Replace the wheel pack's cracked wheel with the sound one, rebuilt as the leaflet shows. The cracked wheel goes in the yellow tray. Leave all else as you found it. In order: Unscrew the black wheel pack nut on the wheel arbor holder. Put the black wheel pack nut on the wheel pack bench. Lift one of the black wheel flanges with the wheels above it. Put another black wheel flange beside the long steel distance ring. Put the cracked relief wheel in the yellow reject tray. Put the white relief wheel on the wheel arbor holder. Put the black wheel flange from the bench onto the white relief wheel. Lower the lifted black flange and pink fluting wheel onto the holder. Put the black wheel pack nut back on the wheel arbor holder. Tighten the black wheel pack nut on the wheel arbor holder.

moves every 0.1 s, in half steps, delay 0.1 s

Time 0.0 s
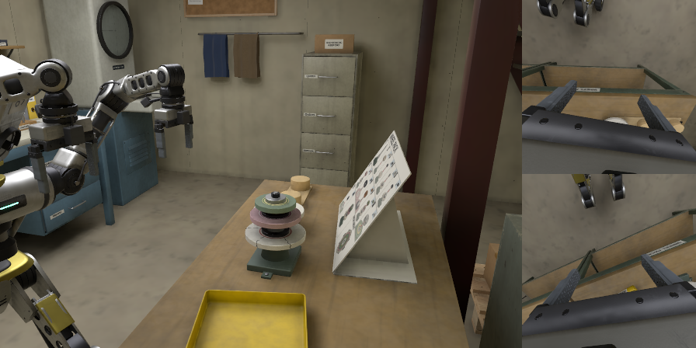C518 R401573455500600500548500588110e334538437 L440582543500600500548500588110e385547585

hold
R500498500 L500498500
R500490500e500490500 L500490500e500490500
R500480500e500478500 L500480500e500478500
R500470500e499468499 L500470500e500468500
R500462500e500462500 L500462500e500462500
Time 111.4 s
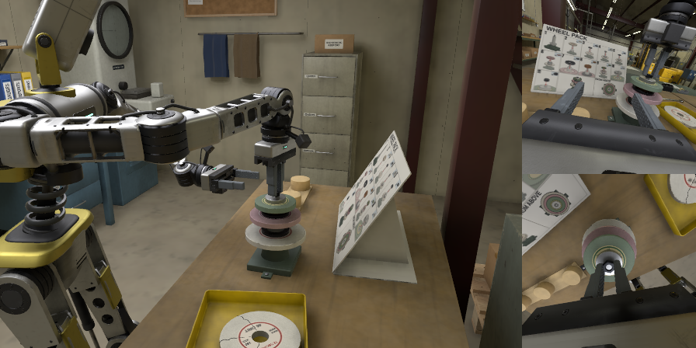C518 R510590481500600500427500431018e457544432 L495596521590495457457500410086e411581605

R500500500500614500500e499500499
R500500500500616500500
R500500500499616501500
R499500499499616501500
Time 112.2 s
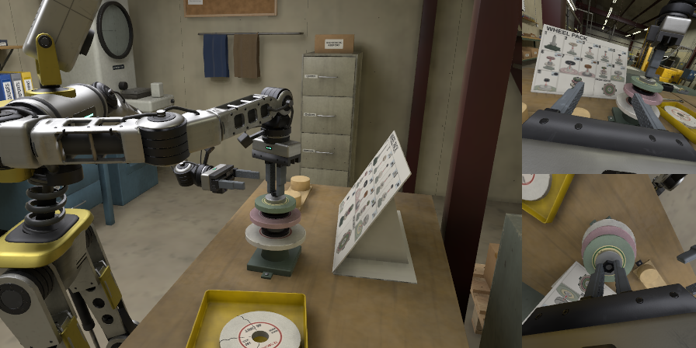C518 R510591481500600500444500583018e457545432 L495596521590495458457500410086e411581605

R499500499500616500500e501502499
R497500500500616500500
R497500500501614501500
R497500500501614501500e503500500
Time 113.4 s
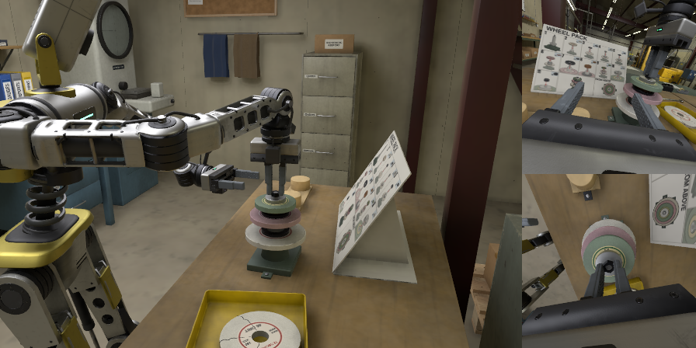C518 R510591480500600500593500464018e457547432 L495596521590496458457500410086e411581605

hold
hold
R500500500500498500513
hold
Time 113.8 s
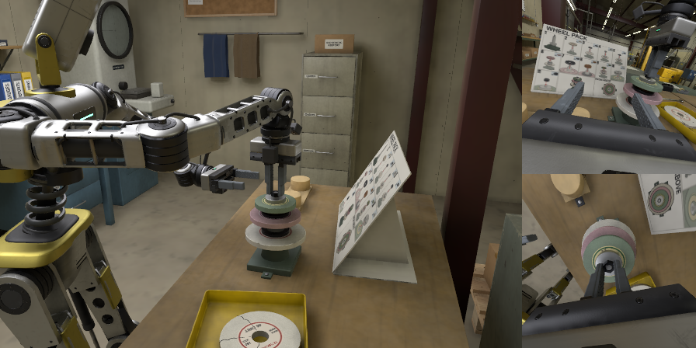C518 R510591480500600500591500459019e457547432 L495596521590496458457500410086e411581605

R500500500500498500500
R500500500500490500500
R500500500500450500500
R500500500500408500500e501492499
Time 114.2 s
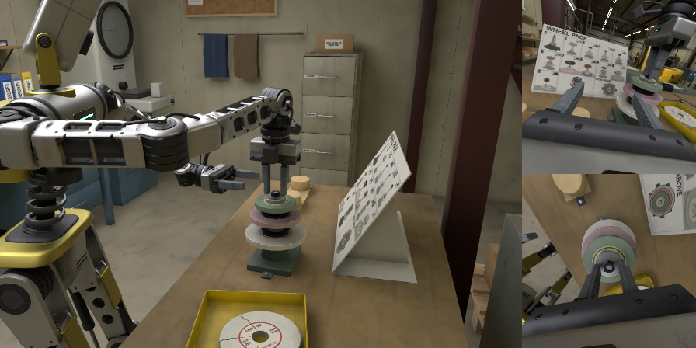C518 R510591481500600500595500467031e457547432 L495596521590496457457500410086e411581605

R500500500500388500500
R500500500500384500500
R500500500500384500500
R500500500500386500500e501494499
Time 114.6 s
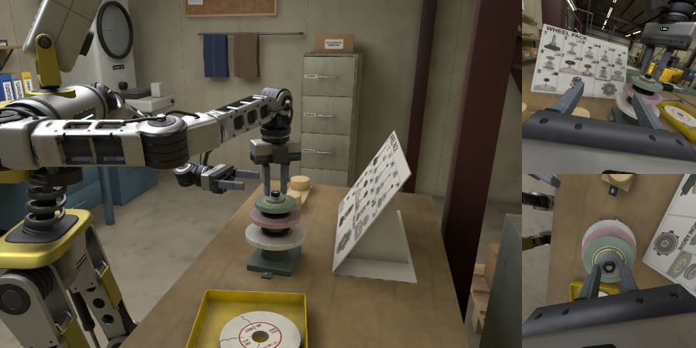C518 R509591481500600500588500548031e457546432 L495596521590496457457500410086e411581605

R500500500500386500500
R501500499500384500500
R500500500500384500500
R500500500500384500500e501494499
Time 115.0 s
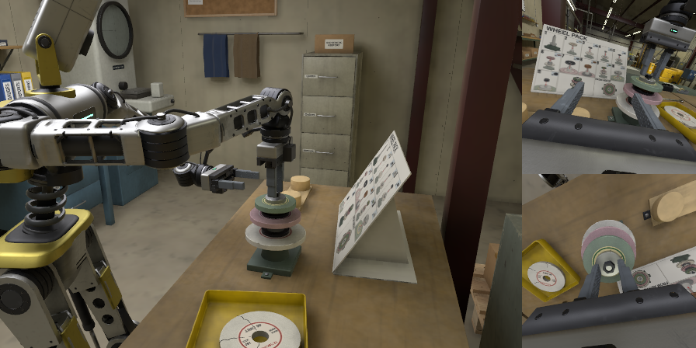C518 R510591480500600500521500598031e457545432 L495596521590495458457500410086e411581605

R500500500500384500500
R500500500500384500500
R500500500500384500500
R500500500500386500500
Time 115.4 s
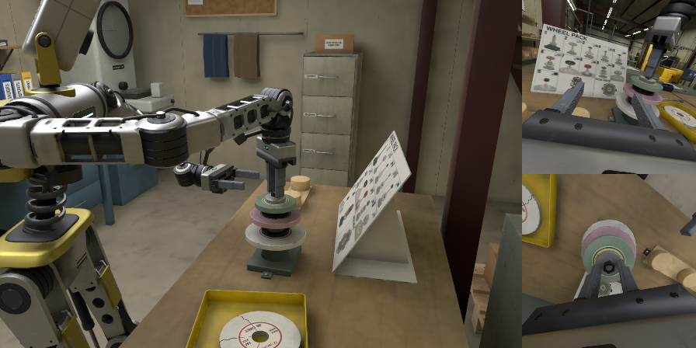C518 R510591481500600500438500579031e457545432 L495596521590496457457500410086e411581605

R500500500500386500500e500492500 Le501500501
R500500500500384500500
R500498500499384499500
R500500500500384500500
